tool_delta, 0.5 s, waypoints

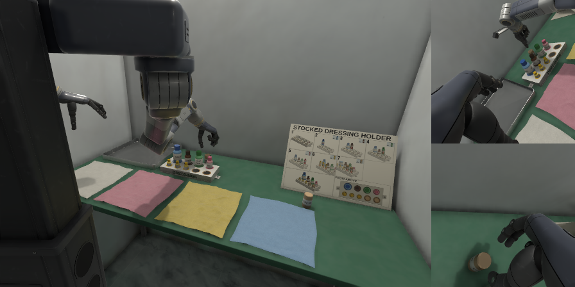R -29 423 1080, 0 100 0, 86 0 51, 48, tips 15 15 124, 24 78 125, 6 78 125, -10 40 66, -21 39 59. L -498 252 863, 20 97 16, -75 26 -61, 96, tips 15 12 123, 21 -106 124, 4 -106 125, -13 -107 122, -28 -104 102. Base. Camera 541, 1 36 93, 100 -3 0

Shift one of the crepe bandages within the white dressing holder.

R502502563498500500499t501500500r500500499l500500500 L500500500 B500500500
